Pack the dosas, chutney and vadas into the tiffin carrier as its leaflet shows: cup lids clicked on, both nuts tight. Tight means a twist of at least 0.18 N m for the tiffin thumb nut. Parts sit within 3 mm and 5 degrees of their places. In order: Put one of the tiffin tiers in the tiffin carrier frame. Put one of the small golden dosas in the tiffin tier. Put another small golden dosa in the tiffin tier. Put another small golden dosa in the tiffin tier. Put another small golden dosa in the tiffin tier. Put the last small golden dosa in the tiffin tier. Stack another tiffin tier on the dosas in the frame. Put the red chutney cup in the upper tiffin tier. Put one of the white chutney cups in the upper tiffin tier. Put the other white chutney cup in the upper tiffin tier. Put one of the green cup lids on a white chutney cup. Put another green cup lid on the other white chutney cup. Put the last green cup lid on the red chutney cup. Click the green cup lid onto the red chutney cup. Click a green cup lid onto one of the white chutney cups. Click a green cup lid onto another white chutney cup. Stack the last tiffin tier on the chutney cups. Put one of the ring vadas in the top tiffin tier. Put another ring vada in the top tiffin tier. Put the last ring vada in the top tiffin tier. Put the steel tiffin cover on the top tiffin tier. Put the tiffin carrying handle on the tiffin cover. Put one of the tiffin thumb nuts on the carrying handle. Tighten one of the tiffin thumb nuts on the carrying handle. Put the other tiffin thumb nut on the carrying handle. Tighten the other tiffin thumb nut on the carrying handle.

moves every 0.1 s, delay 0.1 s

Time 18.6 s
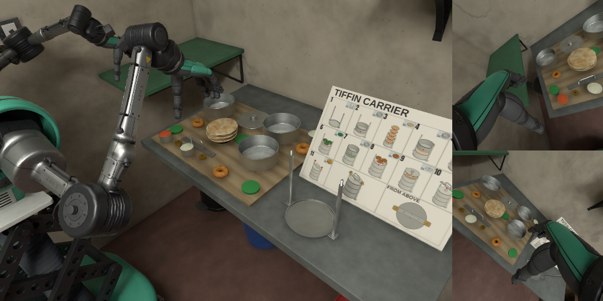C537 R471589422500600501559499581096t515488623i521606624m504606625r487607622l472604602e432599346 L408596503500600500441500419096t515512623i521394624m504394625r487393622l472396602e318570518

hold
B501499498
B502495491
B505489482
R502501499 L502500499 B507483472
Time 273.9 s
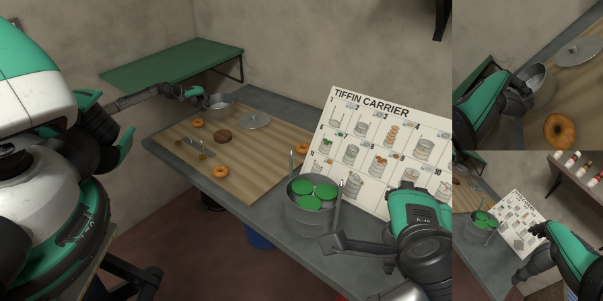C537 R556605331514592536534461586096t515488623i521606624m504606625r487607622l472604602e468600275 L460660544527594521426534442000t515460623i523449625m508447625r490460563l479461557e376615456

L500490500r500500497l500500498
L500480499i495520490m497519488r500500497l500500498
L503466494
L507457488r500499497l500499498e491484500
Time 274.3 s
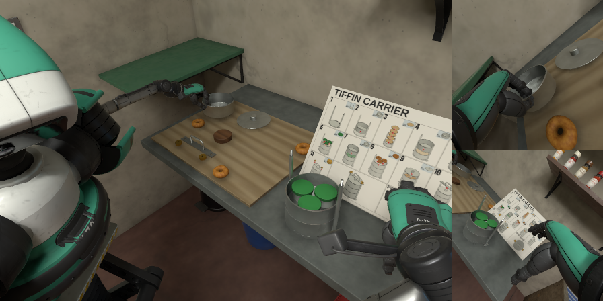C537 R556605331514592536534461586096t515488623i521606624m504606625r487607622l472604602e468600275 L460657544527594521426534442000t515460623i523449625m507447625r490460560l479461554e375613456

L516462474e490486498
L523473461e490491496
L528481453500501500500r499499499l500499499e491495495
L530483452e496500497
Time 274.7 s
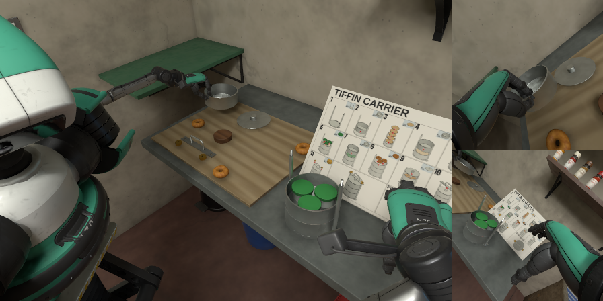C537 R556605331514592536533461586096t515488623i521606624m504606625r487607622l472604602e468599275 L466642534527594521426534442000t515460623i524449625m507447625r491459557l479460552e371607456

L531483452500502499500e500503499
L530485452r500498499l500499499
L530485452
L530484452500501500500
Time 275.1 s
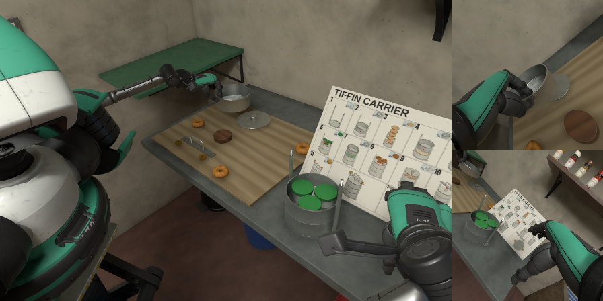C537 R556606331514592536534461586096t515488623i521606624m504606625r487607622l472604602e468600275 L478636515527594521425535443000t515460623i524449625m507447625r490458556l478458551e370608455

L530484452500502500500e515504509
L530484452
L530484453
L529484452499501500500
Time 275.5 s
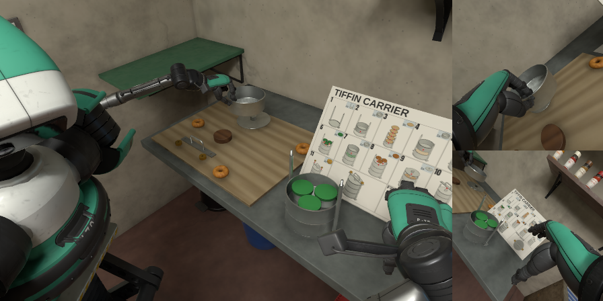C537 R556605331514592536534461586096t515488623i521606624m504606625r487607622l472604602e468600275 L491630495528594521424535444000t515460623i524449625m507447625r490457556l478458551e376609459

L529484452499502500500e529494517
L529484452500502500500e535494517
L529484452e541491517
L529484452500501499500t506466481e544485516
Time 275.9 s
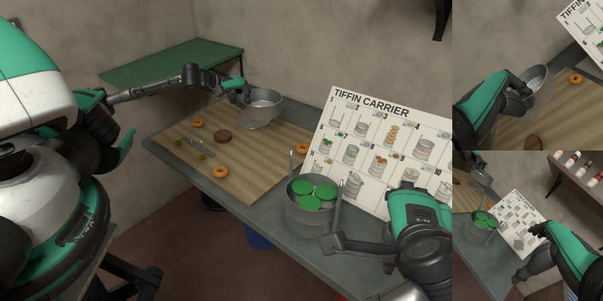C537 R556606331514592536534461586096t515488623i521606624m504606625r487607622l472604602e468600275 L503624476528594520423534445000t515460623i524449625m507447625r490457556l478458551e388606466

L527485451e546482514
L526484450500502500500e549480511
L524483449e552477507
L522484448
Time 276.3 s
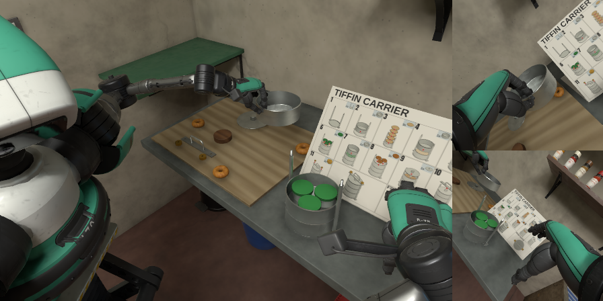C537 R556605331514592536534461586096t515488623i521606624m504606625r487607622l472604602e468600275 L515617456528594519423534446000t515460623i524449625m507447625r490457556l478458551e407599472

L520484448500501499500
L518485447
L513487445500501500500
L508490443500501500500
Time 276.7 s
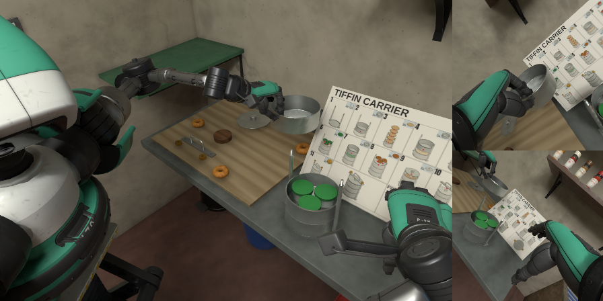C537 R556606331514592536534461586096t515488623i521606624m504606625r487607622l472604602e468600275 L524611435529594519422535447000t515460623i524449625m507447625r490457556l478458551e429588472

L500494443
L494497443e543474475
L490498443e542474471
L489498444t506467482i494521489e541475466
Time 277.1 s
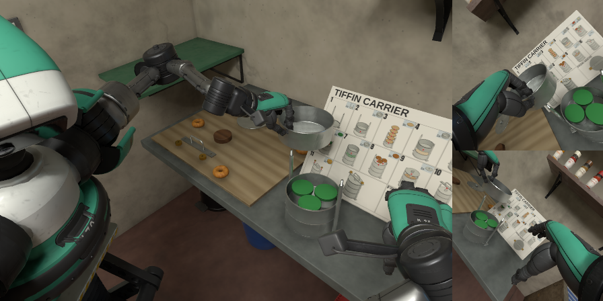C537 R556606331514592536534461586096t515488623i521606624m504606625r487607622l472604602e468600275 L525609411529594519422534448000t515460623i524449625m507447625r490457556l478458551e449577464

L489500445
L490500450
L492500462
L495499475e514487478
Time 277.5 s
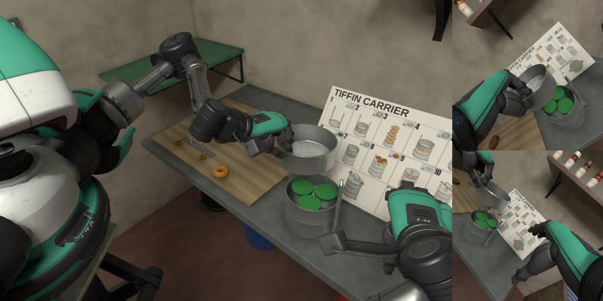C537 R556605331514592536534461586096t515488623i521606624m504606625r487607622l472604602e468600275 L521609389529594519422534448000t515460623i523449625m507447625r490457556l478458551e465569449

L498499488
hold
hold
hold
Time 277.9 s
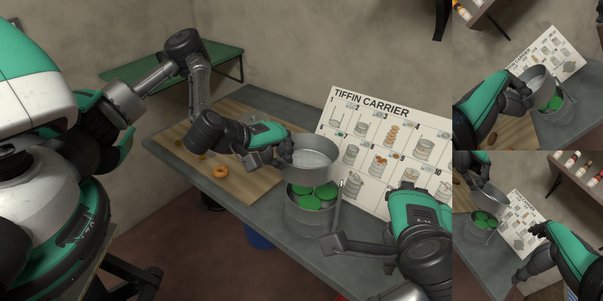C537 R556606331514592536534461586096t515488623i521606624m504606625r487607622l472604602e468600275 L520609382529594519422534448000t515460623i523449625m507447625r490457556l478458551e469566443

L500502502502500497500
L501505502504500495500e501496497
L500505502503500496500e500495498
L500502500e500496498
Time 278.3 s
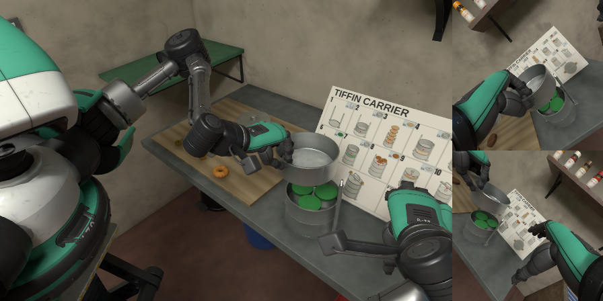C537 R556606331514592536534461586096t515488623i521606624m504606625r487607622l472604602e468600275 L520610383532593521423538449000t515460623i523449625m507447625r490457556l478458551e469565443

L500507500501500499500e501498498
L500514501e502500497
L500526501e505508498
L501535501e507511497
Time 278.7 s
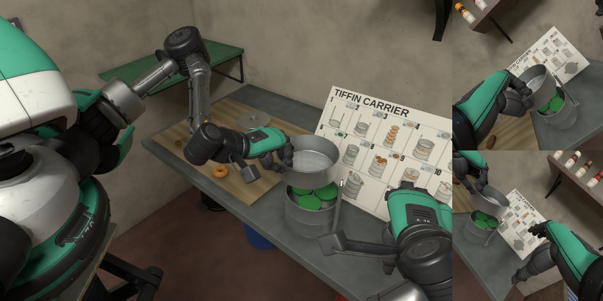C537 R556606331514592536534461586096t515488623i521606624m504606625r487607622l472604602e468600275 L520613383533592522424540450000t515460623i523449625m507447625r490457556l478458551e469564442

L501540501
L502537502
L507527506
L512515510
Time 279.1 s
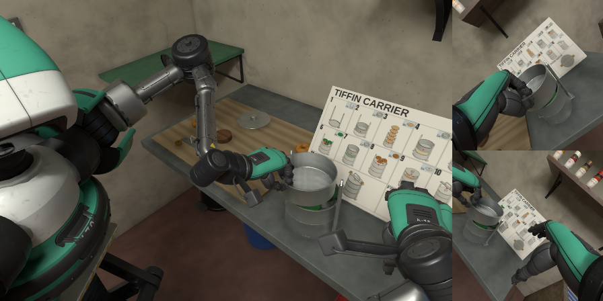C537 R556606331514592536534461586096t515488623i521606624m504606625r487607622l472604602e468600275 L521629384533592522424540450000t515460623i523449625m507447625r490457556l478458551e472570441

L513506511
L510502509i494522488m498520487
L506500505t505468483
hold
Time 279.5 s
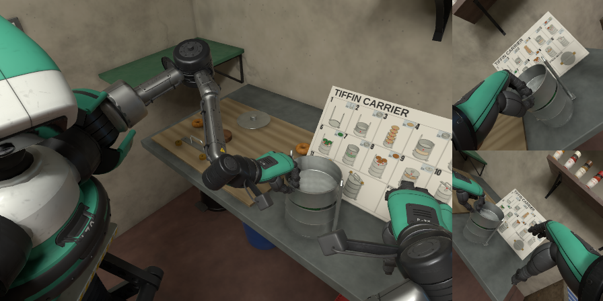C537 R556605331514592536534461586096t515488623i521606624m504606625r487607622l472604602e468600275 L526633388533592522424540450000t515460623i523449625m506447625r490457556l478458551e472573443

hold
hold
L500501500500500499500
L500504500
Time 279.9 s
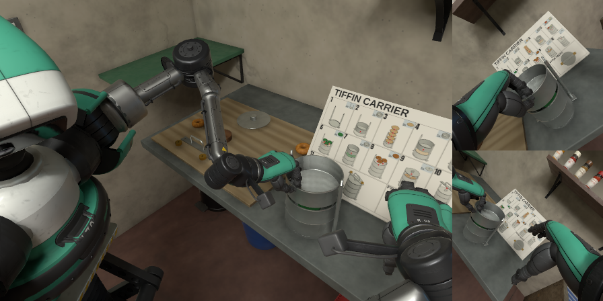C537 R556606331514592536534461586096t515488623i521606624m504606625r487607622l472604602e468600275 L527633388533592522423540450000t515460623i524450625m506447625r490457556l478458551e471573443

L500506500500500499500
L499506500e502499497
hold
L500501500t504475488i495516492m499515491
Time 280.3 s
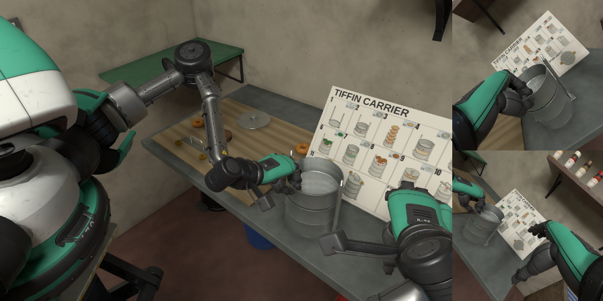C537 R556606331514592536534461586096t515488623i521606624m504606625r487607622l472604602e468600275 L527636388534591522424541449000t515460623i524450625m506447625r490457556l478458551e472573443

L500499500t501491497i498506498m500505497
Lt500501500i500499500m499500500
Lm499499500
Lt500501500i500499500m499498500
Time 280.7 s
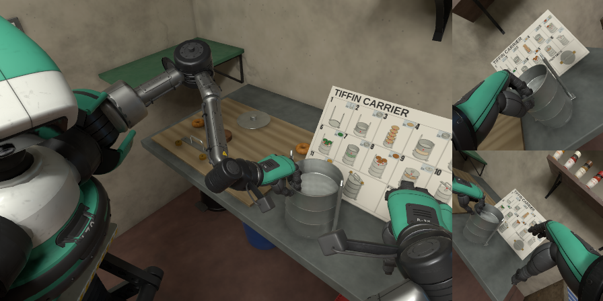C537 R556605331514592536534461586096t515488623i521606624m504606625r487607622l472604602e468600275 L527636388534591522424541449000t515462624i524448626m506446626r490457556l478458551e472573443

Lt500501499i500498499m500498499
Lt500505500i500492500m500494499r500501501l500501501
Lt500510500i501487499m500491499r500501502
Lt500508501i499490500m501493500r500502506l501502505
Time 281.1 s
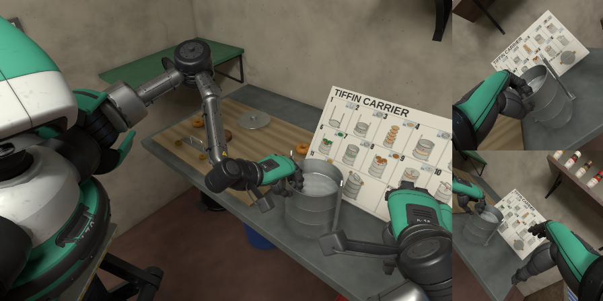C537 R556605331514592536534461586096t515488623i521606624m504606625r487607622l472604602e468600275 L527636388534591522424541449009t515466623i524443625m506441625r490458556l478458551e472573443

Lt500503501i499495500r500501504l501501504
Lr500501507l501501506
Li500501500
Li500501500r500501503l500501503
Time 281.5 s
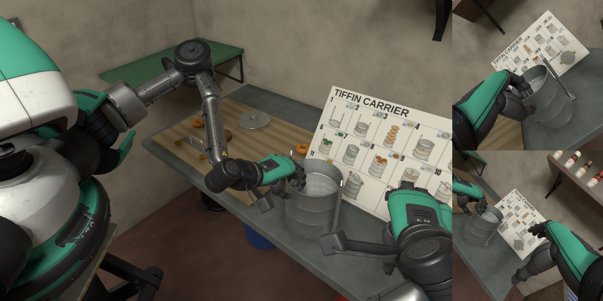C537 R556606331514592536534461586096t515488623i521606624m504606625r487607622l472604602e468600275 L527636388534591522424541450021t515471625i524435625m506436625r490459563l479460557e472573443

Lr500500502
Lr500500501l500500501
L500499500
L500494500
L500486500
L499478500
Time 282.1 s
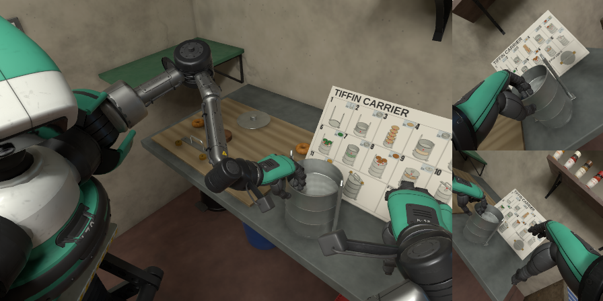C537 R556606331514592536534461586096t515488623i521606624m504606625r487607622l472604602e468600275 L527635388534591522424541450020t515471625i524436625m506436625r490460566l478461559e472573443

L499473500
L499470500
L500469500e493488504
L500475500e494488503
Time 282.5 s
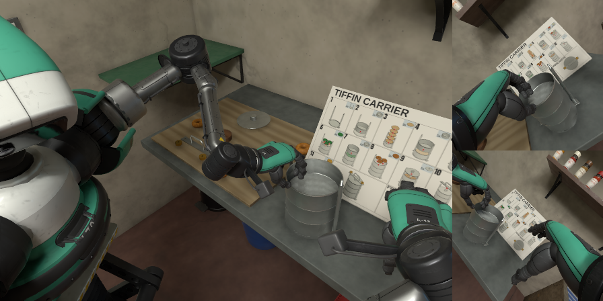C537 R556605331514592536534461586096t515488623i521606624m504606625r487607622l472604602e468600275 L527625388534591522424541450020t515471625i524436625m506436625r490460566l478461559e469570445

L500483500
L500492500
L500497500
hold
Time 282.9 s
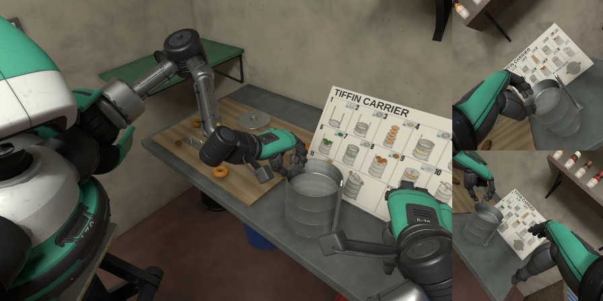C537 R556605331514592536534461586096t515488623i521606624m504606625r487607622l472604602e468600275 L526618388534591522424541450020t515471625i524436625m506436625r490460566l478461559e468566445

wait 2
Lt500504501i500494502m499503498
Lt500517502i498480503m499514486
Lt500531501i496469501m499520468
Lt500535498i493468497m500513461
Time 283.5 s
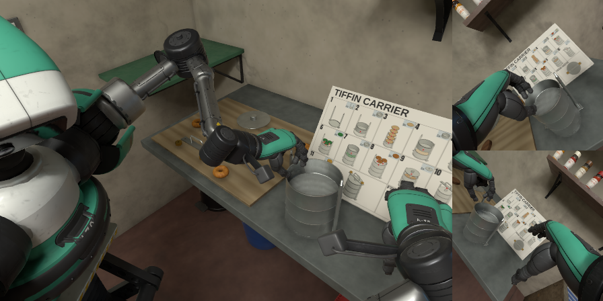C537 R556605331514592536534461586096t515488623i521606624m504606625r487607622l472604602e468600275 L527617388534591522424541450027t515476626i523428628m506442620r490460566l478461559e468566445

Lt500525496i494479495m501505467
Li496490497m501500483
Lm500501492
Li499497499
